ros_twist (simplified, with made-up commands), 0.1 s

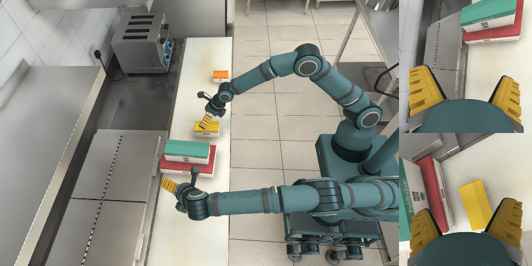R 727 -211 150, 51 8 -86, -17 -97 -19, 87. L 780 201 274, 45 -56 -69, -82 6 -57, 87. Camera 610 573 1148, 11 -57 -81, -99 -8 -8

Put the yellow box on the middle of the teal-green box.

right_twist: {linear: {x: -0.016, y: -0.021, z: -0.051}, angular: {x: -0.45, y: -0.19, z: 0.41}}
right_gripper: {position: 0.087}
left_twist: {linear: {x: 0.000, y: 0.000, z: 0.000}, angular: {x: 0.00, y: 0.00, z: 0.00}}
left_gripper: {position: 0.087}
